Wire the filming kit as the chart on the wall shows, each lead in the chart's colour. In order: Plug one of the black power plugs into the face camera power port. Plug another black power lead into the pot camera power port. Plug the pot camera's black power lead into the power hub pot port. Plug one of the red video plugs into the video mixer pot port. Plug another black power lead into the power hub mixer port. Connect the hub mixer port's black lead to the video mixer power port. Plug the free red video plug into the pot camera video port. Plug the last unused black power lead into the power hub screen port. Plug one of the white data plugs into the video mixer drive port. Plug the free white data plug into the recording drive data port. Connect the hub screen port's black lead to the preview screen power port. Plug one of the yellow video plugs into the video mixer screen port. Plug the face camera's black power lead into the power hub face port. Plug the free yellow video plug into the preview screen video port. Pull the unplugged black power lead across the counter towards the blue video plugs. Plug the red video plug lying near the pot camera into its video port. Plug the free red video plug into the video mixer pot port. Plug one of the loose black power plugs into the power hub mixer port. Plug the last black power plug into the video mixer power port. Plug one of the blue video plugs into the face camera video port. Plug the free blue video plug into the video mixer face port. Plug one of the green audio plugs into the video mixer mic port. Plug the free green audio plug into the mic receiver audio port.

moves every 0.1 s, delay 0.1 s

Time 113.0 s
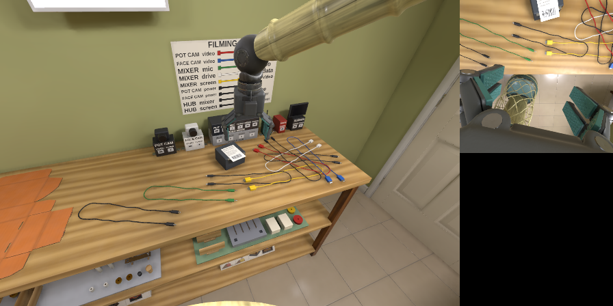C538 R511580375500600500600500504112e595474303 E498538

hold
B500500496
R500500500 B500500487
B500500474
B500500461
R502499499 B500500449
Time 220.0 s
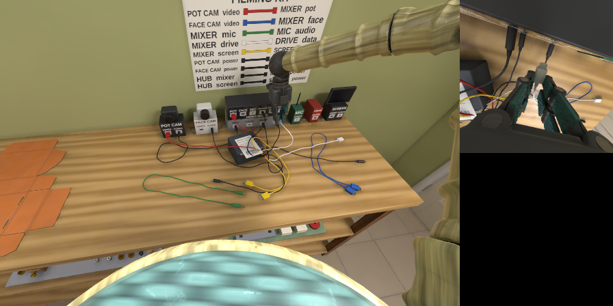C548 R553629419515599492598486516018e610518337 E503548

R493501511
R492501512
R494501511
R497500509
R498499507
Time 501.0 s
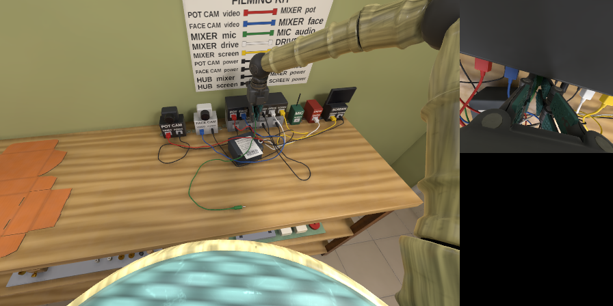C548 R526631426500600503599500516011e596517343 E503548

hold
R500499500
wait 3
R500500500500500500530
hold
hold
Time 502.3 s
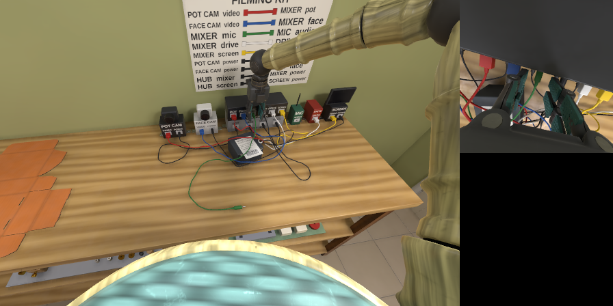C548 R527625424500600503599500516042e597513340 E503548

R500447482500503500500e511471477
R498455467500507500500e511466472
R495466451500512500500e510463468
R490478441500520500500e503462467
R485488439499526500500e493462469
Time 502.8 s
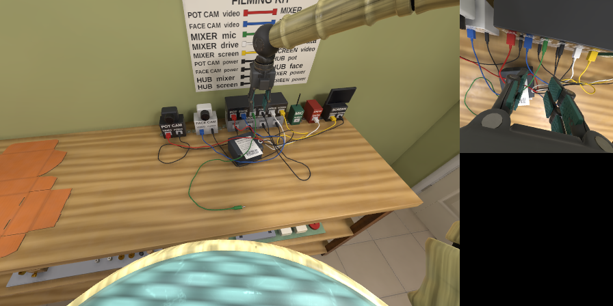C548 R525604404500600505600500497042e602494324 E503548

R482495439499529500500e484462471
R480498439499531500500e478462471
R479500438499532500500e473463471
R479502438499532500500e467464470
R480506439499531501500e463467470
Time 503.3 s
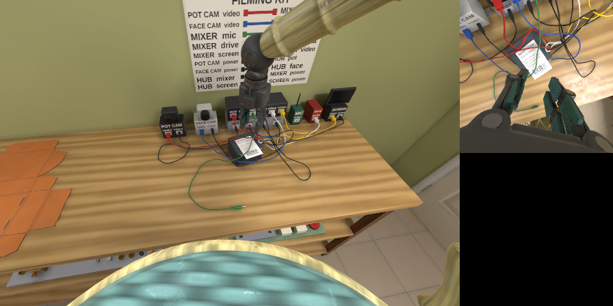C548 R515603370502600504582500443042e589473308 E503548

R481512440499531501500e458470472
R482520443499530500500e453475478
R483527445499528500500e447481483
R484535449499525500500e441488489
R486540453500522500500e437495495
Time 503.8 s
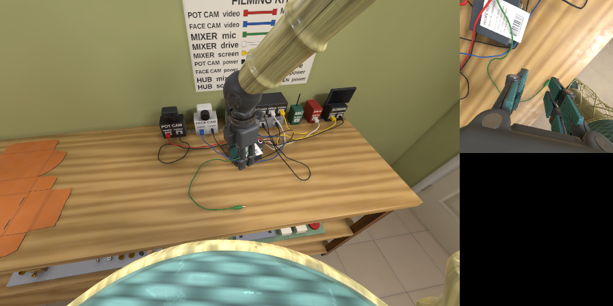C548 R506615340504600502541500409042e561460295 E503548

R488541460500519501500e438501500
R491539466499516501500e441506504
R494532474499512500500e452509505
R496523482500508500500e467508504
R497512490500504501500e484505503
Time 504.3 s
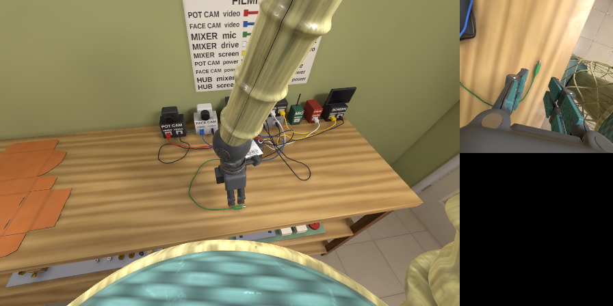C548 R502633323504600501515500401042e532462296 E503548

hold
hold
hold
hold
R500500500
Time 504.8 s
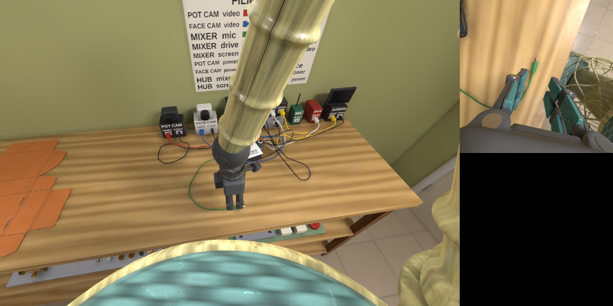C548 R501634322504600501514500401042e531463296 E503548

R500500500
R499500500
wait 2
R500500500
hold
Re504501503
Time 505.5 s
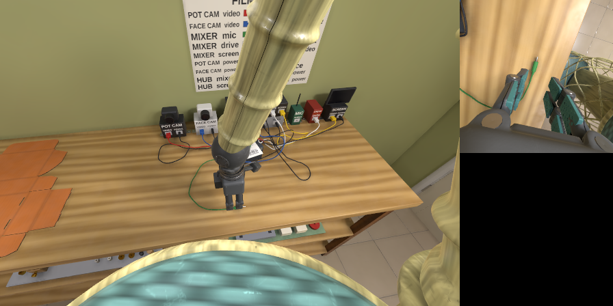C548 R501634322504600500515500401042e531463296 E503548

Re512502507
Re518503511
Re520504513
Re521505514
Re523506514
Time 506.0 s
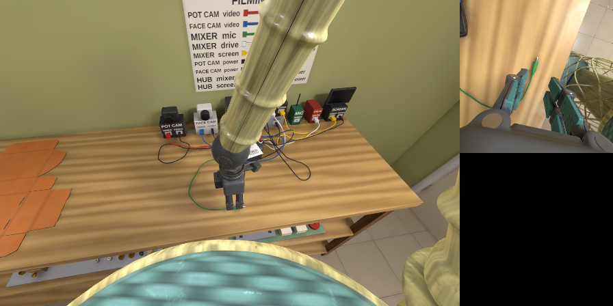C548 R501634322503600500515500401042e540465302 E503548

R500503500500500500491e520508515
R500511502e501510514
R500520504e480511513
R498528504e465515514
R499532505e458518513
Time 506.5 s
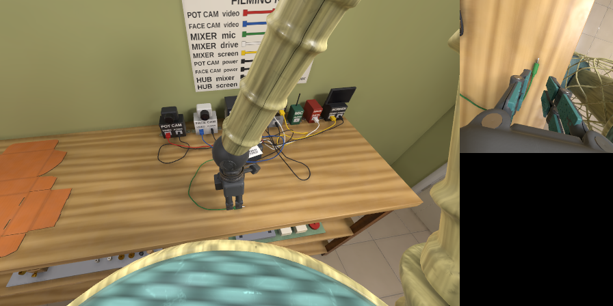C548 R501641323503600500514500401033e536471310 E503548

R500530504e459518511
R500524503e468516509
R500514501e481509505
R500505499e491503500
Re496500499
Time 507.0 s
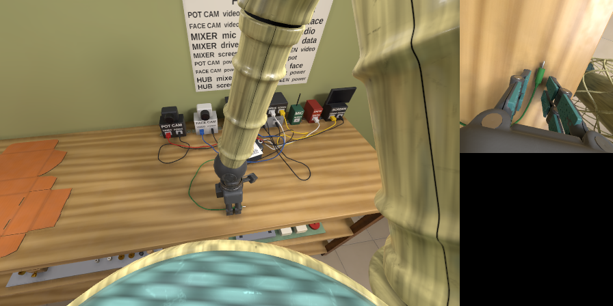C548 R501653325503600500515500401033e523478314 E503548

hold
hold
hold
R499499500
R498498500
